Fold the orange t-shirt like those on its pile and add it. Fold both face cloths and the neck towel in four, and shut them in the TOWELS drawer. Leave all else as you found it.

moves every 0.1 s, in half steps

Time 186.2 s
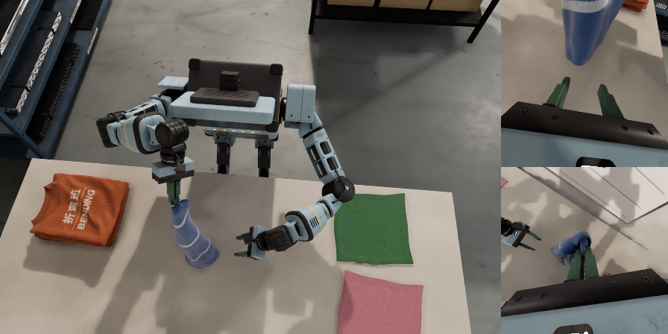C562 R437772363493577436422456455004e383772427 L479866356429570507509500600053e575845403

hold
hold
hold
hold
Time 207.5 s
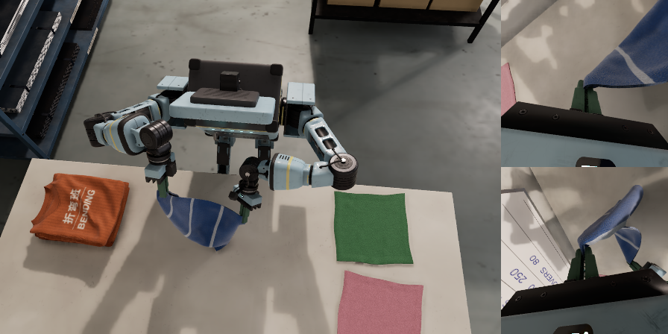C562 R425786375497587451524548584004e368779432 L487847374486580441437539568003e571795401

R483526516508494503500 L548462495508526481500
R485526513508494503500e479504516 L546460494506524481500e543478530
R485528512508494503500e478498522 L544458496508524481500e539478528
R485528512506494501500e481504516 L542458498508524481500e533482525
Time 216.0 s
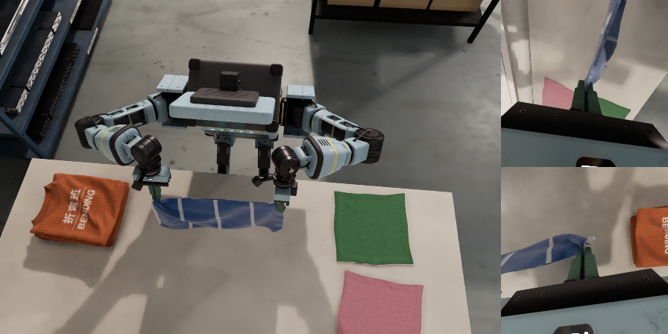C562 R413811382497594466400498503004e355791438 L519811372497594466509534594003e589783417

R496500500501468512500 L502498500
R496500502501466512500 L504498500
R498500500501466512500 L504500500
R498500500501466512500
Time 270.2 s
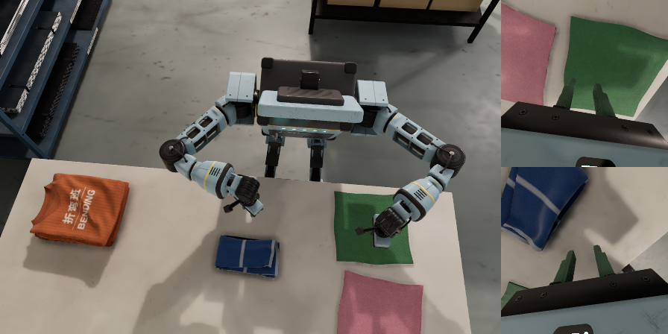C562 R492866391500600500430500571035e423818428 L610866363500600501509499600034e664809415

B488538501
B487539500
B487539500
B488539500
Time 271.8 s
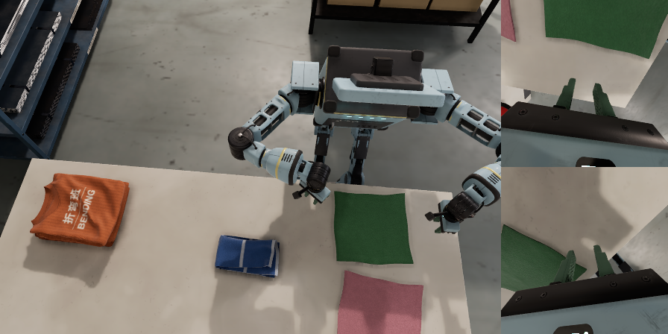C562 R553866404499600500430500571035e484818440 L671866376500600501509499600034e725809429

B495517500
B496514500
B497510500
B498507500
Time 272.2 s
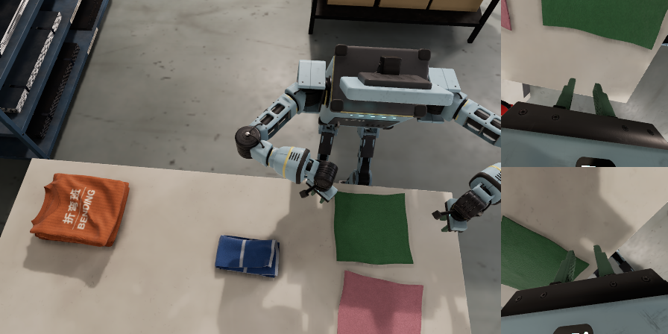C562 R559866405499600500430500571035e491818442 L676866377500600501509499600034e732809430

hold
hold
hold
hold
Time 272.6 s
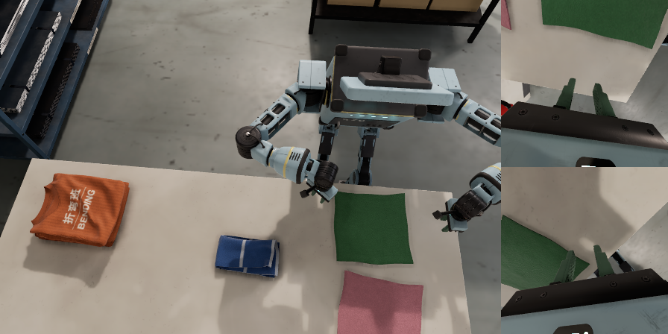C562 R559866405500600500430500571035e491818442 L676866377500600501509499600034e732809430

hold
hold
R507500483500504500500 L491500491
R515500465500510500500 L480500482
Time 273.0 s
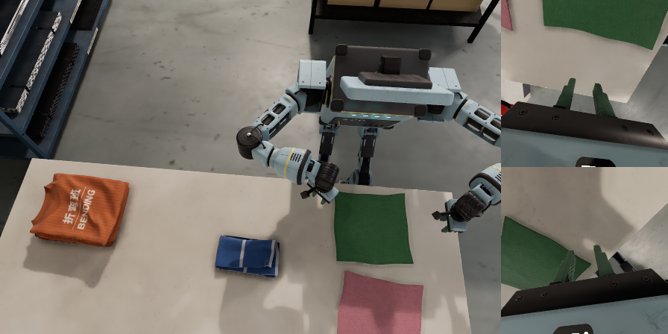C562 R560866403500600500431500573035e492818441 L675866376500600501509499600034e732809429

R525502444502516500500 L471502470502500500500
R532504427502520502500 L464504461502498500500
R537508414502524502500 L458508453
R538510410500526500500 L454510452502498500500
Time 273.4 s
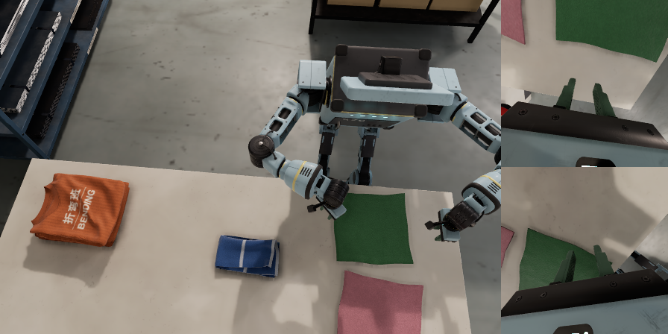C562 R567867387499600502444497583035e503819432 L667867367500600502508498600034e723809422

R538514410500528500500 L454514454
R537516414500530502500 L456516458
R534518425500530502500 L462520461500498500500e447504472
R532520431500528500500 L467520465502498500500
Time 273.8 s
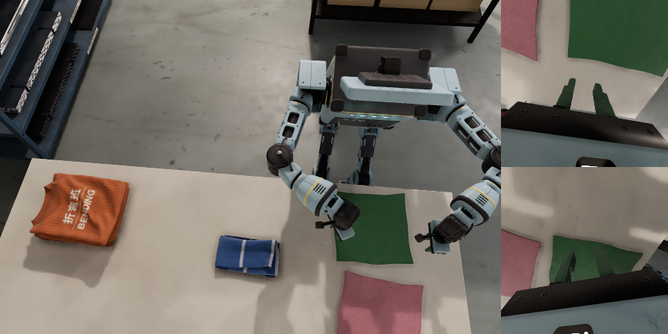C562 R574870369499600504463496593035e519820424 L658871358500600504506496600034e710811415

R529524437500528500500 L469522467502498500500
R525528444500530500500 L469528471
R522528450500530502500 L474530474500498500500
R518530456500528502500 L480530480502498500500
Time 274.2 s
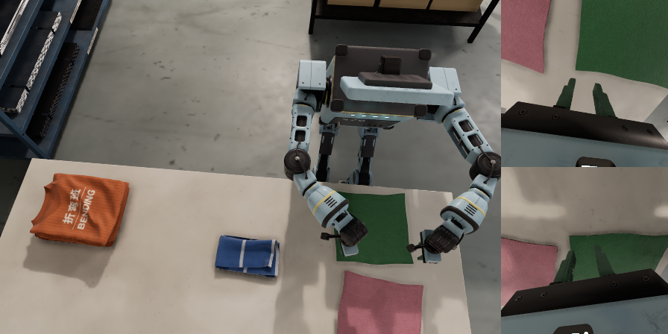C562 R579876358499600506484494599035e535822419 L652877352500600505505495600034e700814410

R513532467500528500500 L485532485502498500500
R510536475500530500497 L487534487
R507536483500528502500 L491536493500498500500
R505540490500524502500 L496538496502498500500
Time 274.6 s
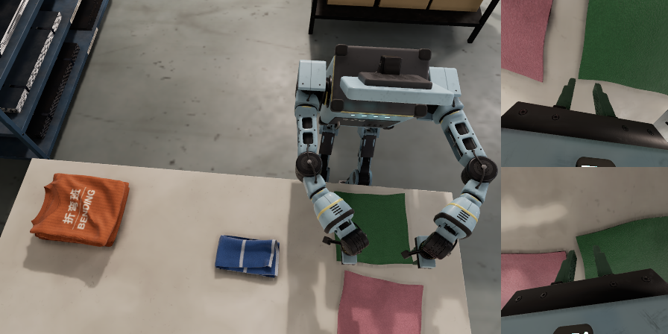C562 R581884353500600507505493600032e546825418 L650884350500600507504493600034e694819409

R504546496500514500500 L498548498
R500552498500506500500 L500552498
R500546500 L500546500e496516502
R500532500 L500532500
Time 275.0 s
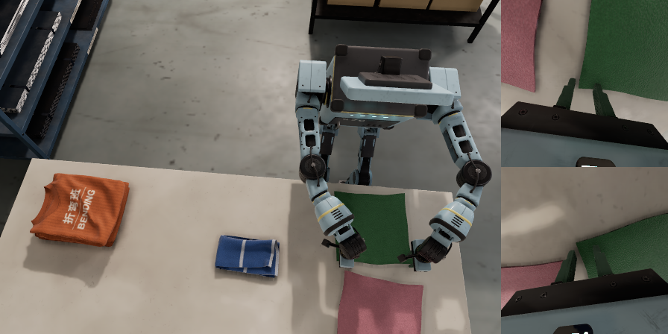C562 R582894353501600507510493599032e549830419 L650894350500600507504493600034e692824408

R500516500 L500516500
hold
hold
hold
R500502500 L500500502
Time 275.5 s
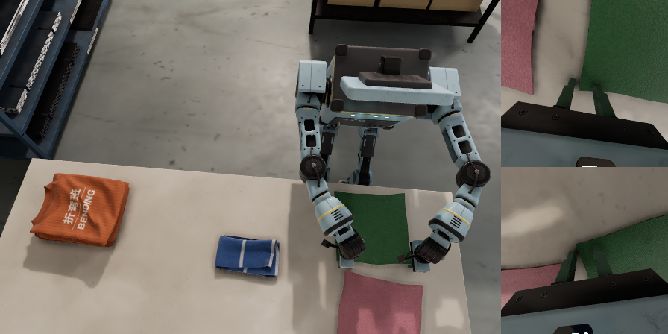C562 R581895353500600507510493599032e550831419 L650896350500600507504493600034e691825408

R500504500 L501504506
R500506500 L501506506
R500506500 L500506504
R500506500 L500506500
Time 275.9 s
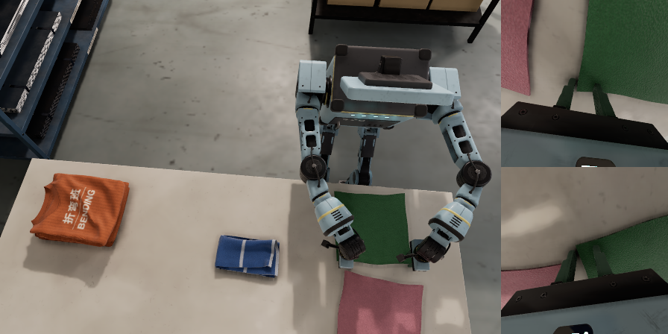C562 R581897353501600507510493599032e550832419 L650897351500600507504493600034e692825409

R500508500 L500508500
R500508502 L500508500
R500508502 L500508500
R500508500
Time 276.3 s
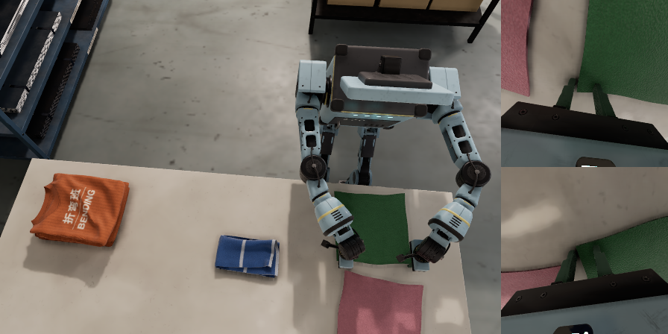C562 R582898353501600507510493599032e550832419 L650897350500600507504493600034e692826409

R500508500
hold
hold
R500508500500500500494 L500508500500500500493
hold
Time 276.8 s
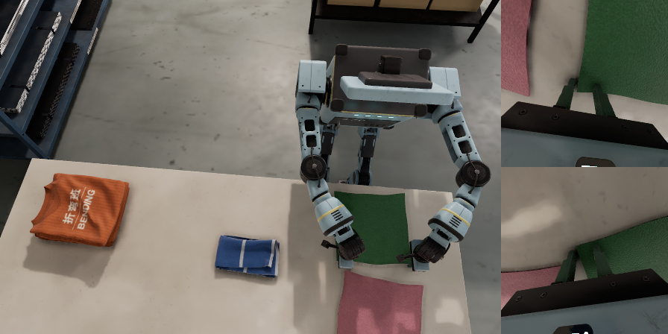C562 R582898353501600507510493599026e551833419 L650897350500600507504493600033e692826409

hold
hold
L500508500500500500497
hold
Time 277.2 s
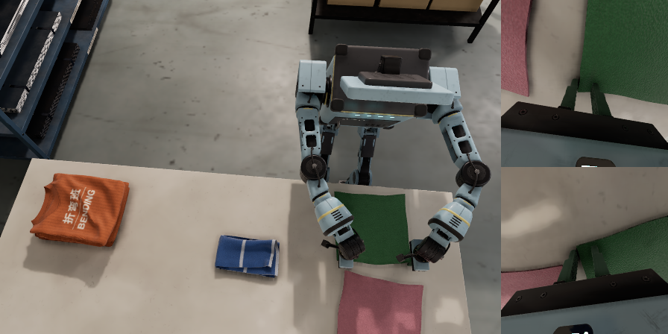C562 R582898353501600507510493599026e551833419 L650897351500600507504493600024e692826409

hold
L502506498
R500506498500500500490 L502508498500500500494
R500508498500500500490
R498508498 L500508498
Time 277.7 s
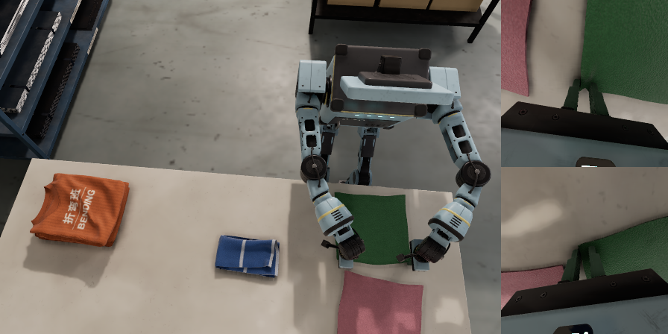C562 R582898353501600507510493599017e551833419 L650897351500600508504492600019e692826409

R498508500500500500503
R498508500500500500495 L500508498498500500492
R500508500500500500490
L502508498500500500503
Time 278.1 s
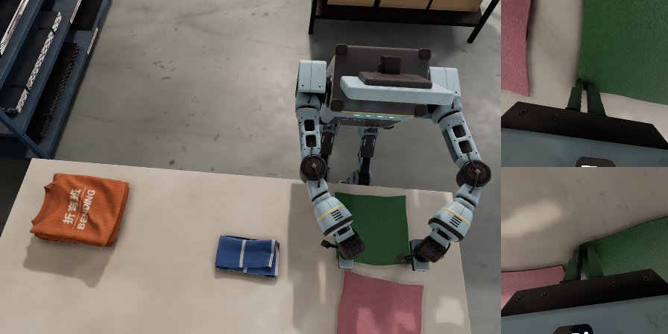C562 R582898353501600507510493599012e550832419 L650897351500600507504493600011e693826409

hold
R498508500500500502494 L502508498500500498494
R498508500500500502494 L500508500500500498493
hold
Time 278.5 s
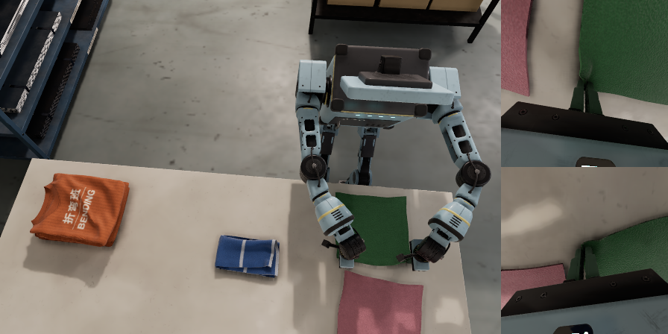C562 R582897353501600506510494599005e550832419 L650897351500600507504493600006e692826409

R496510500502500500500
hold
R496510500500500502490
R496510500500500502500 L502508500
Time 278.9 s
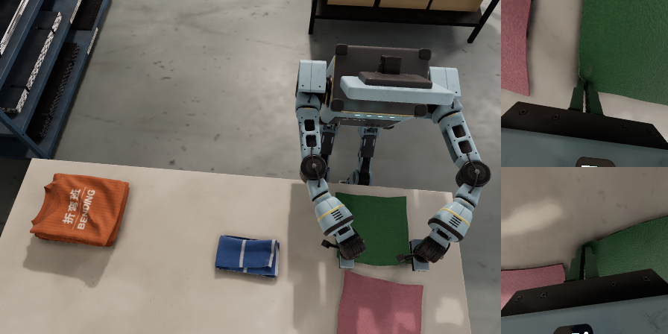C562 R582897353501600507509493599002e550832419 L650897351500600507504493600006e692826409

R496510498
R496508498
L500508500500500500500
hold
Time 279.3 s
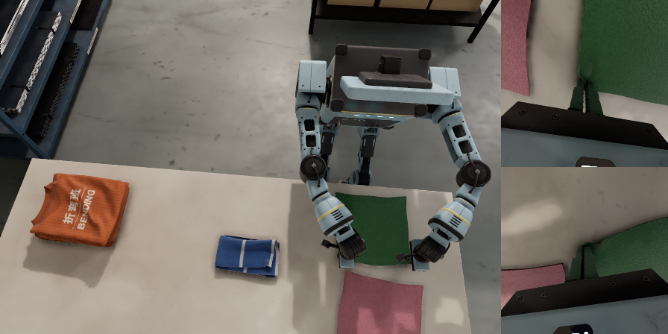C562 R582897353501600507509493599002e550832419 L650897351500600507504493600006e692826409

hold
hold
hold
hold
hold
hold
hold
hold
hold
hold
hold
hold
hold
hold
L500510500
hold
L500508500
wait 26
R496500502 L500504504500500500500
R497494508 L501496510
R500484518498500500500 L501486516498500500500
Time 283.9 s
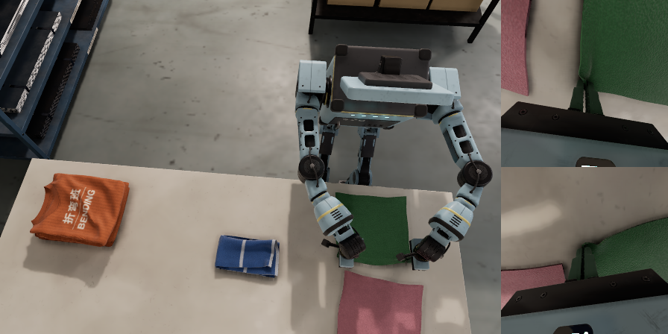C562 R582896354500600507509493599002e548832419 L650897352500600507504493600006e694825409

R500474524496500500500 L504474522496500500500
R501466530496502500500 L502466528494500501495
R503466536496500500500 L503464532496502500500
R501466538496500500500 L503466534496502500500
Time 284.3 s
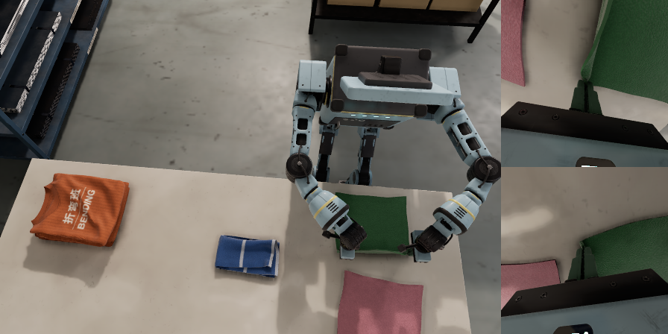C562 R582890360500600503510497600002e536829420 L650890357500600503504497600004e702821411

R501468538496500500500 L503468536496500500500
R501470540496500500500 L503470536496500500500
R503472540496500500500 L503472536494500501500e531478513
R503472540494500501500 L503472538494502501500e531472515
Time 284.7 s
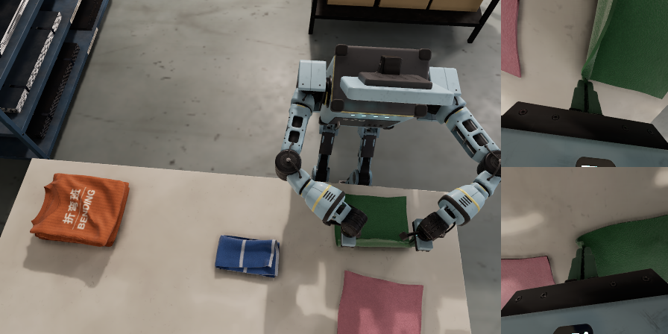C562 R583883368500600499509501600002e526826422 L651883365500600499505501600004e710816414

R502472542494500501500 L503470540494502501500e529478516
R502472544494500501500 L504472542494500501500e532484517
R502476544494502501500 L504474542494500501500
R502480546494500501500 L504478542492502501500
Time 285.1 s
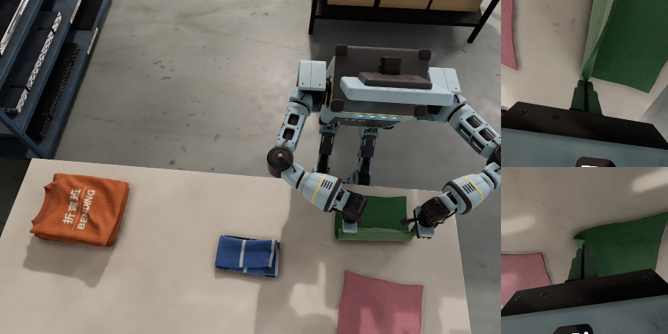C562 R583877378499600493510507599002e519824424 L651877374499600494505506600004e717812418

R502480544492500501500 L504480542492502501500
R502490546494500503500 L504490544494502501500
R504498546494500503500 L504496542494500501500
R504506544494500501500 L502504542492500501500
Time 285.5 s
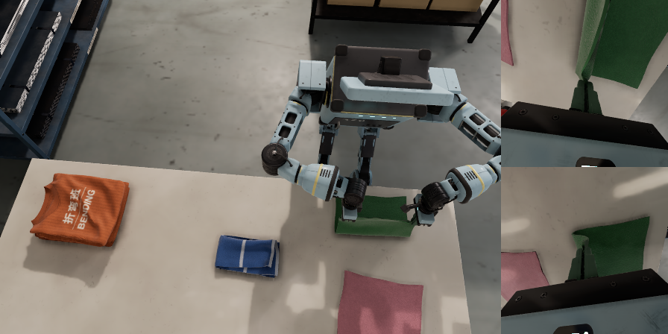C562 R584874387498599488510512599002e514822426 L652875383499599488506512599004e723811422

R502510546492500501500 L502510544492502501500
R502516546492500501500 L504518546494502501500e515502513
R502522546492500501500 L504522544494502501500e517504513
R504524546494500501500 L504524542492502501500e513506511
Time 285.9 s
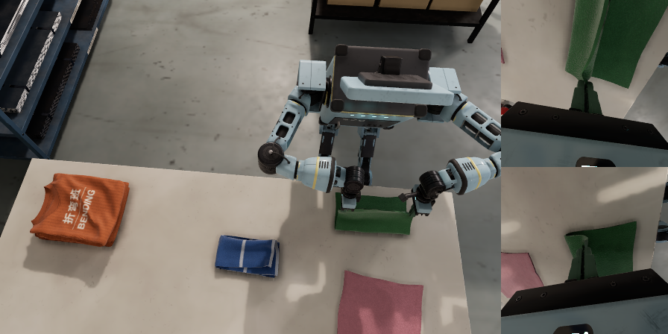C562 R585877397498598482509518598002e511824428 L653878393498598483508517598004e727812425

R502526546494500501500 L504526542492500501500
R502524542492500501500 L504524542492500501500
R502528542494500503500 L503526540494502499500
R503526540494500503500 L503526538494502499500
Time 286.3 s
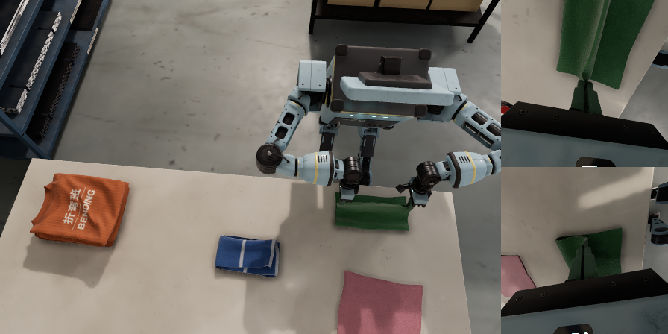C562 R586883407498597477509523597002e510827429 L653883401498597477508523597004e729814427

R503530538494500501500 L503530538496500500500
R501532538 L501532536496500500500
R501534536496502500500 L501532534496500500500
R501532532494500503500 L503532530494500501500
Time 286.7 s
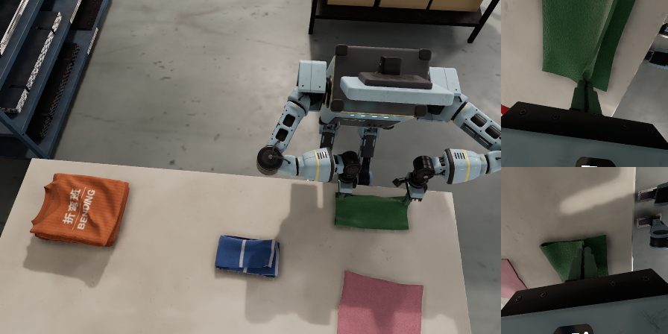C562 R586890415497596474510526596002e510832429 L654890409498596474509526596004e730819427

R502528526 L502528526
R502522520498500500500e504510500 L502522520498502500500
R499516514 L501516512498502500500
R499508506498500500500 L501508506
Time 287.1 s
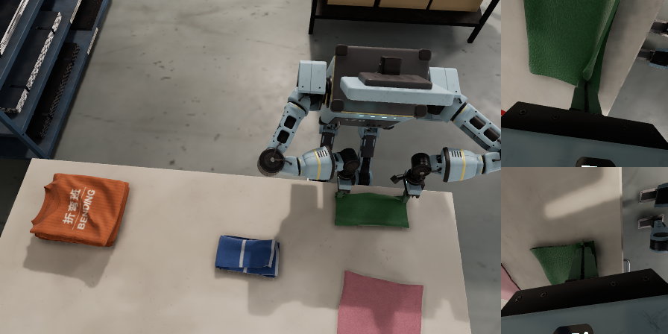C562 R587895419497596472509529595002e511835429 L654895413497596471509529595004e730823427

hold
hold
hold
R500500500500500500510 L500500500500500500510
R500500500500500500506 L500500500500500500505
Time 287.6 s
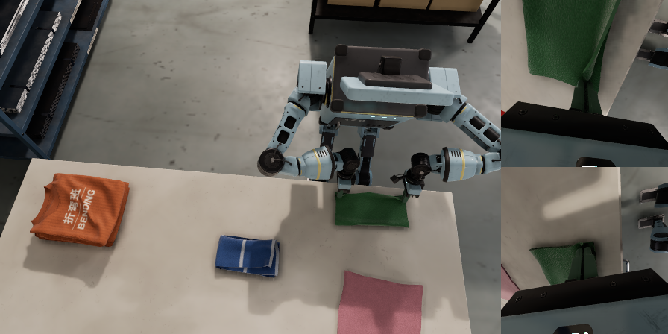C562 R587895420497596471509529595006e511835429 L654895414497596471509529595009e730823427

L502500500500500500497
hold
R500500502500500500516 L500500500500500500519
hold
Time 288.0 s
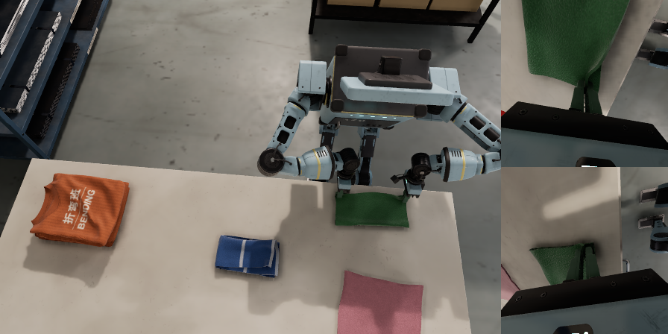C562 R586895420497596471509529595007e511835429 L654895414497596471509529595011e731823428

R500498502500500500526 L500498502500500500522
R501480506502500500500 L501482506504498500500
R501460510506500499500 L501462508510494499500e500468498
R499454506508500499500 L500454504510484501500
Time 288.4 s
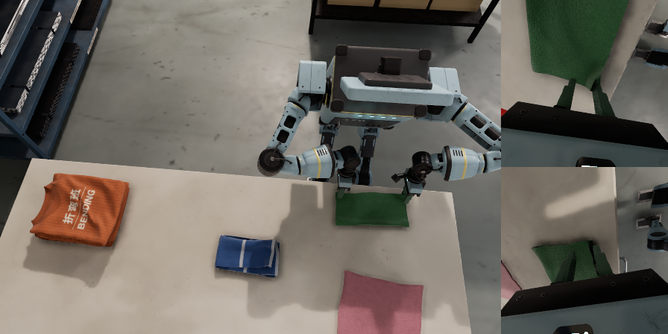C562 R587891421497596473509527596033e511833429 L655891415498597474507526596033e731820428

R494456501506500499500 L500458498508474503500
R490460497504500500500 L501464494506468505500
R485464493504500500503 L503466490505466506503
R483468493504500500500 L503470490505466506500
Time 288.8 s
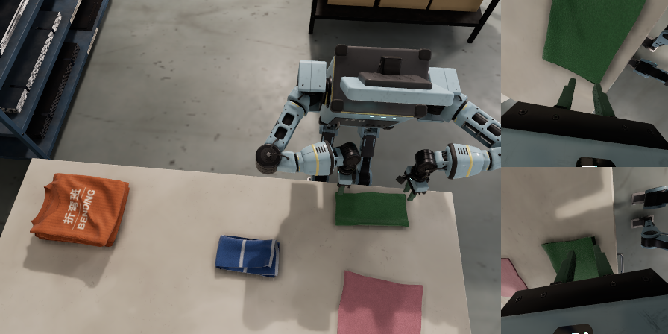C562 R585882421498597477509523597036e508828430 L655883414499598479485521597036e731816428

R479470492 L501476488505466506500
R477474492504500500500 L499482488505466506500
R477478492 L499488488505466506500
R475480492504500500500 L501494490506466505500
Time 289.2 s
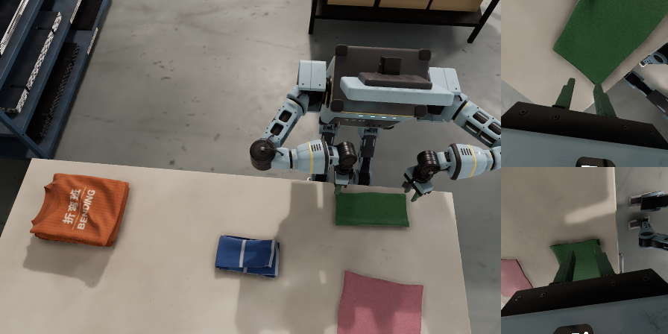C562 R580876419498598479510521597036e503825432 L655878411500598482460517590036e731815428

R473484492504500500500 L501498490506468505500e500496500
R469484493504500500500 L499500490506468505500e498496498
R465484493 L499502488506466505500e498502498
R461486493504500500500 L499502490509466507500e500504500
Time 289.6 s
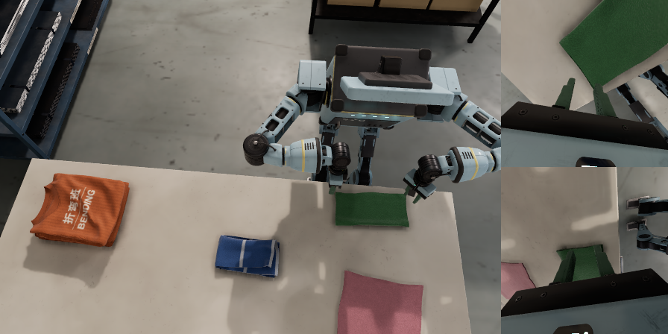C562 R573872418498598482510518598036e497822437 L655878409499599487438510578036e731815428

R459484494 L499500490509468507503
R453486494504500500500e467486533 L499502490508468505500
R451486492504500500500 L497500488506468505500
R447490491 L497502488507468507500
